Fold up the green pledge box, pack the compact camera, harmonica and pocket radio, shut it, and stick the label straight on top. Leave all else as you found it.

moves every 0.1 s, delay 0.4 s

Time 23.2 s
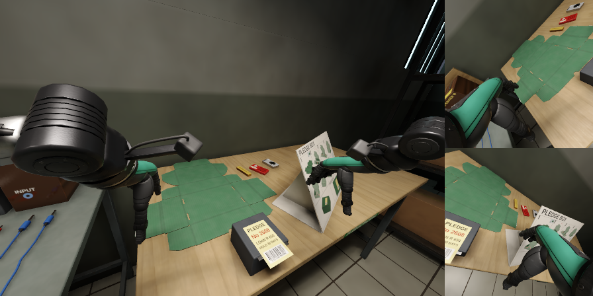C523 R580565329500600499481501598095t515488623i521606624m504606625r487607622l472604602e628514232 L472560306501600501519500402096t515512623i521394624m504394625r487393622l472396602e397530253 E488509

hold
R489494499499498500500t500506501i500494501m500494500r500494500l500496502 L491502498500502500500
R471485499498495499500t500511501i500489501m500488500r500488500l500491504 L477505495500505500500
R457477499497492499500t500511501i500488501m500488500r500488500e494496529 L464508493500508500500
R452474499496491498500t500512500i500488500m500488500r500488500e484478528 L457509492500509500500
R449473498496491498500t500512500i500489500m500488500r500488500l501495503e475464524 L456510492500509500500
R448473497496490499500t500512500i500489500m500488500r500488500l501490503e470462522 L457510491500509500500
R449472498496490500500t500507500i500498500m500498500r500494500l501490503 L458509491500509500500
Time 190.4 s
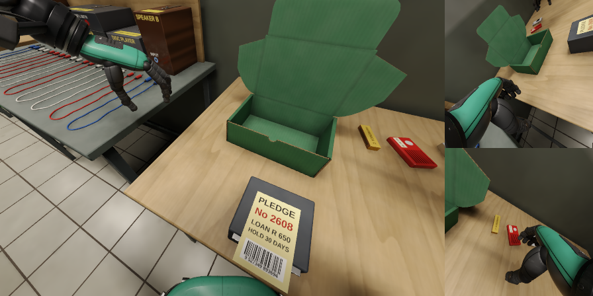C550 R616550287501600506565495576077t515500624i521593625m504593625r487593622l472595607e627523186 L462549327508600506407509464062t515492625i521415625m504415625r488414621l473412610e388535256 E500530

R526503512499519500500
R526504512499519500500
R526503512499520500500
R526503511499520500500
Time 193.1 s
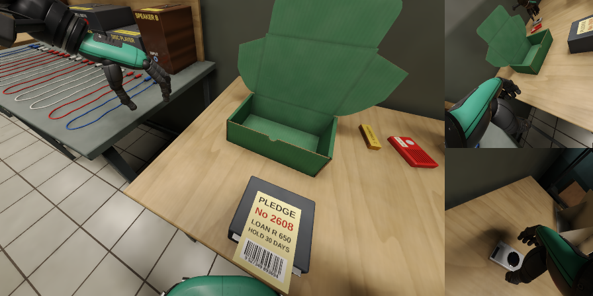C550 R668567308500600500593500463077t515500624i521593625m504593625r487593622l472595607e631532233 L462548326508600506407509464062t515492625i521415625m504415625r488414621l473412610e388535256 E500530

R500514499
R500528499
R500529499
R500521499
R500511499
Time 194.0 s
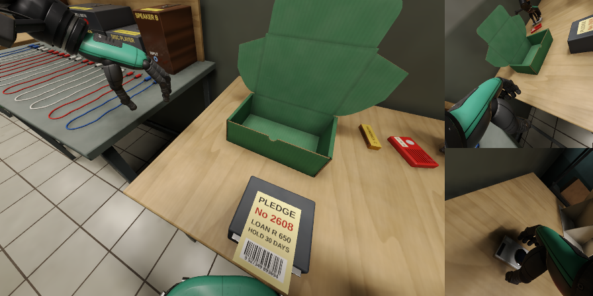C550 R668577308500600500593500464077t515500624i521593625m504593625r487593622l472595607e631534232 L462548326508600506407509464062t515492625i521415625m504415625r488414621l473412610e388534256 E500530

Rm500495500l500496502
Rt500506500i500494500m500495500r500495500l500496501
Rt500505500i500494500m500495500r500495500l500494501
Rt500505500i500494500m500495500r500495500l500496500
Rt500505500i500494500m500495500r500495500l500500499
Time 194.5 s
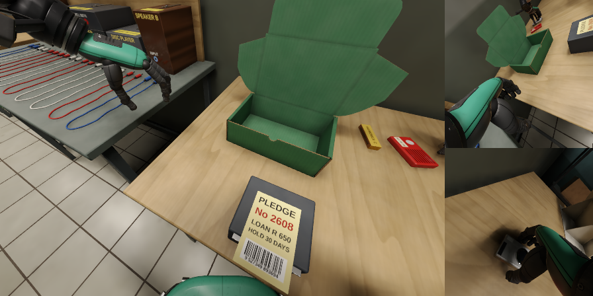C550 R668578308500600500593500463071t515504624i521589625m504591625r487591622l472593608e631534232 L462548326508600506407509464062t515492625i521415625m504415625r488414621l473412610e388534256 E500530

Rt500504500i500500501m500495500r500495500l499503498
Rt500499500i500501500m500495500r500495500l499503498
Rt500501500i500499500m500501500r500494500l499502498
Rt500513499i500493499m500498500r500499500l499496498
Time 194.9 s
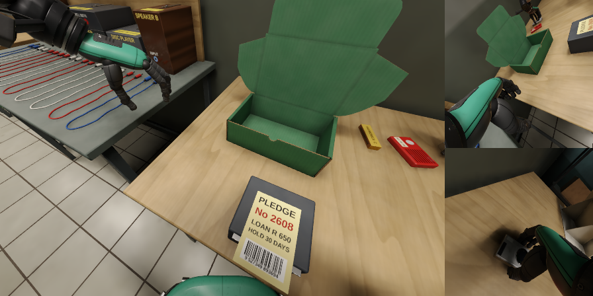C550 R668578308500600500593500463057t515510624i521582625m504584625r487585622l473583611e631534232 L462548326508600506407509464062t515492625i521415625m504415625r488414621l473412610e388535256 E500530

Rt501525497i500488499m500496500r500498500
Rt502531494i500485498m500493499r501496499
Rt502529494
Rt501529494i499482497m501491498r501494499l500498500
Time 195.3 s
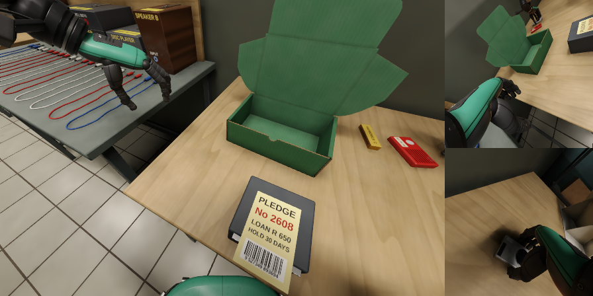C550 R668578308500600500593500463056t515510624i521582625m504581625r487580622l473583611e631534232 L462548326508600506407509464062t515492625i521415625m504415625r488414621l473412610e388535256 E500530

hold
hold
R500480500500495500500
R500460500500490499500
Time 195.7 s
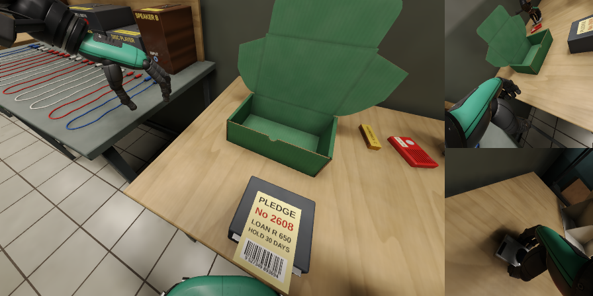C550 R668578308500600500593500464052t516513624i521581625m504581625r488580622l473578609e631534232 L462548326508600506407509464062t515492625i521415625m504415625r488414621l473412610e388535256 E500530

R499447499500487499500
R496446498500486500500
R485452493500486500500
R470464487500486500500
R458479482500486500500
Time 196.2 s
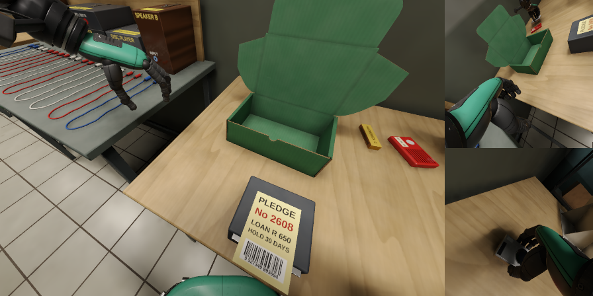C550 R668570308500600500595500470052t516513624i521580625m504581625r488580622l473577609e632533231 L462548326508600506407509464062t515492625i521415625m504415625r488414621l473412610e388534256 E500530

R452490478500486500500
R449497477500486501500
R448499477500486501500
R448499476499486501500
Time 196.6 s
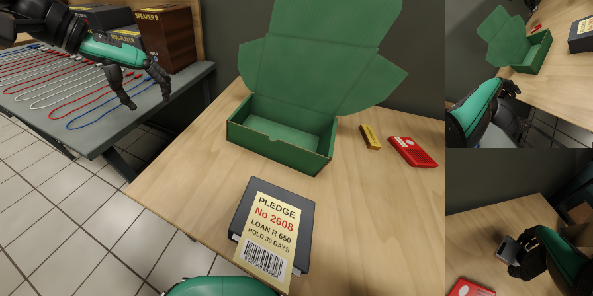C550 R661551305500600500599500490052t516513624i521580625m504581625r488580622l473577609e633530226 L462548326508600506407509464062t515492625i521415625m504415625r488414621l473412610e388534256 E500530

R448498476499486501500e499499481
R448498478499486502500e499502487
R449498482499487502500
R455500492499488501500
